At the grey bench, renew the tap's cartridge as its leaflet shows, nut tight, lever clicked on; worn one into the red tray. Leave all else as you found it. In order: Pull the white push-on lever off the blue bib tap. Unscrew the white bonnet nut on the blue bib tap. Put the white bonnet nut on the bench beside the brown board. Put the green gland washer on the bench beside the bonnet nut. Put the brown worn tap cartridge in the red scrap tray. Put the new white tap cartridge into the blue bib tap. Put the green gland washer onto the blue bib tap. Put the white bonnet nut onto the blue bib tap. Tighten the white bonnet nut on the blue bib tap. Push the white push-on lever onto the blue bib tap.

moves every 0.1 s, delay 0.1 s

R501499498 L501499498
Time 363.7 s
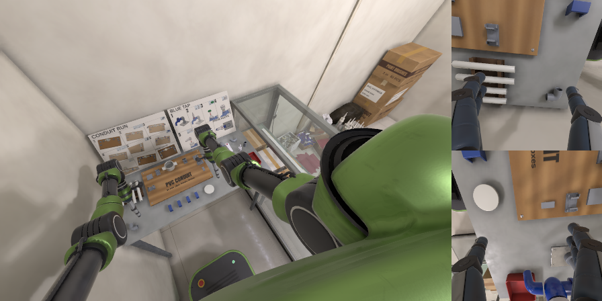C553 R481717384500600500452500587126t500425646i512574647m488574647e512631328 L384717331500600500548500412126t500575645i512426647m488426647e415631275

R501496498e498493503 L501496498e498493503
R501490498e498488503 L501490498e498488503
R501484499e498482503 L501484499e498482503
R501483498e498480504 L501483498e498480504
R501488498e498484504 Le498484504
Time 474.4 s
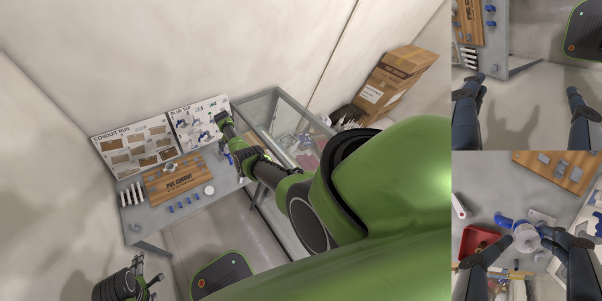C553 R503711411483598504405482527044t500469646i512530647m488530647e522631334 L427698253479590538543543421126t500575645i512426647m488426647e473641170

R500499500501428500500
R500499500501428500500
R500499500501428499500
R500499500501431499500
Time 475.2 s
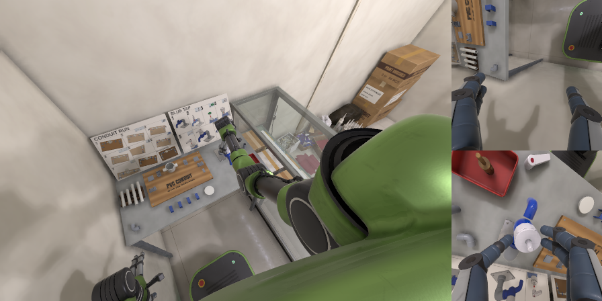C553 R502711411493599484459483410044t500469646i512530647m488530647e526641323 L427698253479590538543543421126t500575645i512426647m488426647e472641170

R500499499
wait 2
R500499499500500500500
Rt500505500i500496500m500496500
Ri500495500m500495500
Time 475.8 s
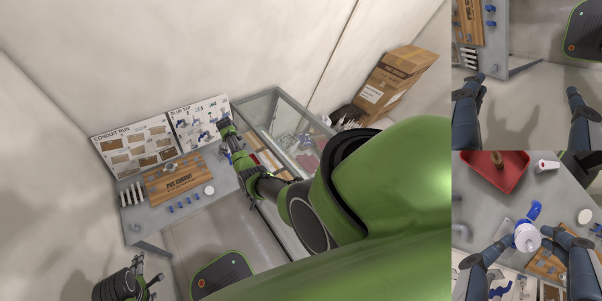C553 R502711411494599484466483407043t500469646i512530647m488530647e526641322 L427698253479590538543543421126t500575645i512426647m488426647e472641170

Rt500506500i500495500m500495500
Rt500503500i500495500m500495500
Rt500500499i500500499m500495500
Rt500507498i500495499m500496499
Rt500519493i500487496m500488496
Rt500529488i500479493m500480493
R500499499500501500500t500530487i500477492m500478492
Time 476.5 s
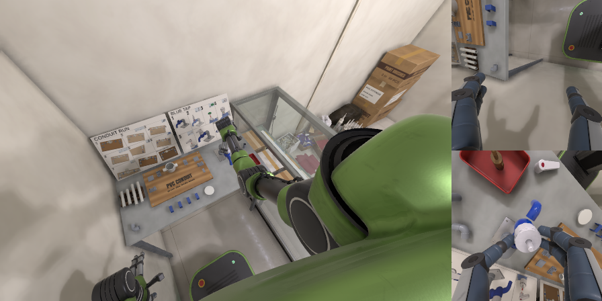C553 R502711411494599484466483407033t500474645i512525646m488524646e526641322 L427698253479590538543543421126t500575645i512426647m488426647e472641170

R500499498500508500500
R501498498500518500500m500478492
R501498497500534500500
R501499497500547500500
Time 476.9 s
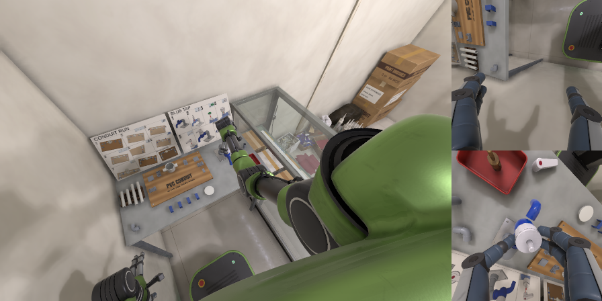C553 R502711411491599485450483415032t500475644i512525646m488524646e526641323 L427698253479590538543543421126t500575645i512426647m488426647e472641170

R501499497500558500500
R501499496500563500500
R500498496500566500500
R500498496500566500500
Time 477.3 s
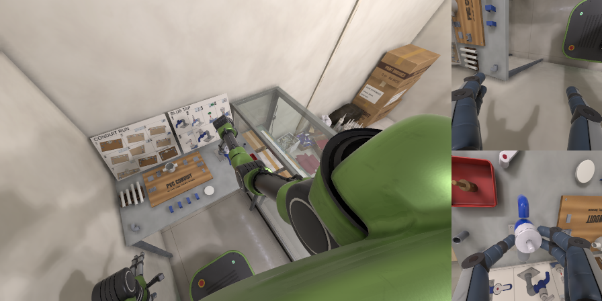C553 R503711411484598494410483460032t500475644i512525646m488524646e523637328 L427697253479590538543543421126t500575645i512426647m488426647e472641170

R499498496499566500500
R499498496499566500500
R498498497499566500500
R498499497499566500500
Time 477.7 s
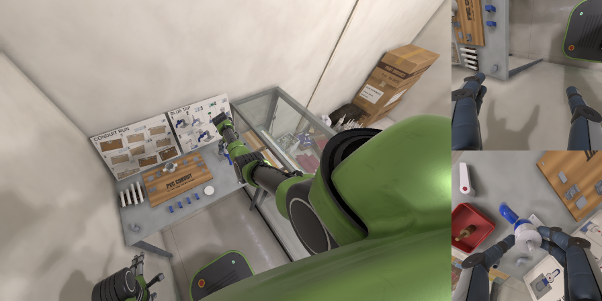C553 R503711410485598509413482546032t500475644i512525646m488524646e522631334 L427697253479590538543543421126t500575645i512426647m488426647e472641170

R498498497499566500500
R497498498499566500500
R497498498500566500500
R497498499500566501500
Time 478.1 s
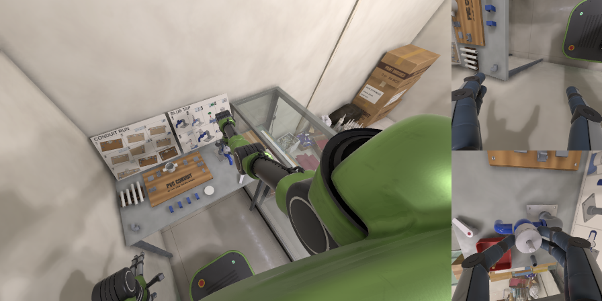C553 R502711410494599516462483591032t500475644i512525646m488524646e523627339 L427698253479590538543543421126t500575645i512426647m488426647e472641171

R497498499500566501500
R497498500500566501500
R498498501500566501500
R498499501501566501500
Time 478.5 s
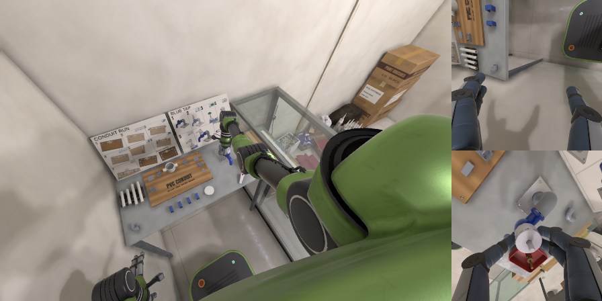C553 R502711410508599515538483591032t500475644i512525646m488524646e526630337 L427698253479590538543543421126t500575645i512426647m488426647e472641170

R498499501501566501500
R499499502501566501500
R500499502501565501500
R500498502501565500500
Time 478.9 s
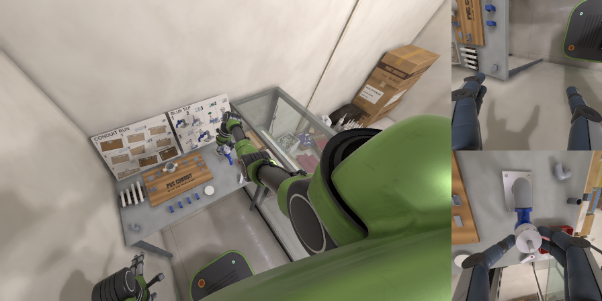C553 R502711411516599505592483536032t500475644i512525646m488524646e529636331 L427698254479590538543543421126t500575645i512426647m488426647e472641171

R501498502501563500500t500527489m500478491
R501499501501560500500
R501499501501549500500
R501498500501536500500
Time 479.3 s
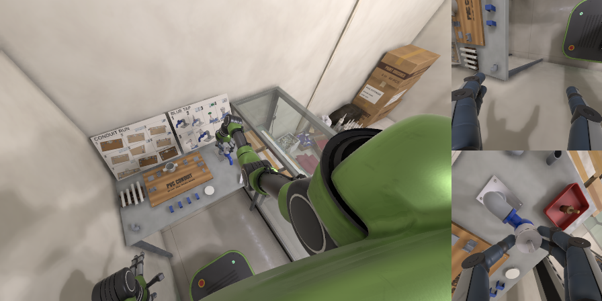C553 R502711411516599493592483464032t500475644i512525646m488524646e530640325 L427698253479590538543543421126t500575645i512426647m488426647e473641170

R501498500501520500500
hold
hold
hold
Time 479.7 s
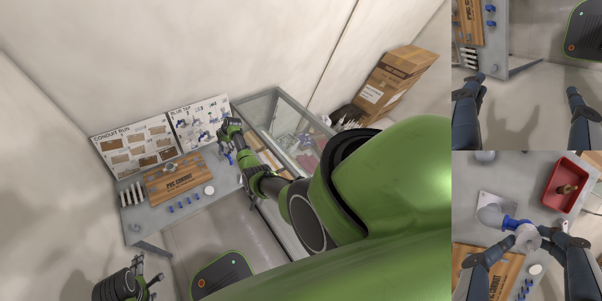C553 R502711411513599490580483442032t500475644i512525646m488524646e530641323 L427698253479590538543543421126t500575645i512426647m488426647e473641170

Rt500521492i500483494m500483494
Rt500507498i500494498m500494498
Rt500499500i500501500m500501500
Rt500498500i500502500m500502500
Rt500497500i500503500m500503500
Rt500497500i500503500m500503500
hold
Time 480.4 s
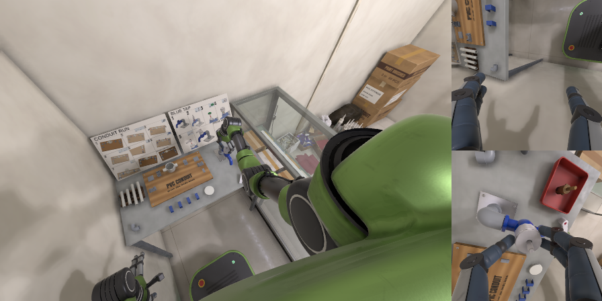C553 R502711411513599490580483443040t500471645i512529646m488528646e530641324 L427698253479590538543543421126t500575645i512426647m488426647e472641170

Rt500499500m500502500
R500500498500499500500t500499500i500501500m500502500
R500500498500492500500t500499501
R500499498500481500500t500498501i500501500
R500499498500465500500
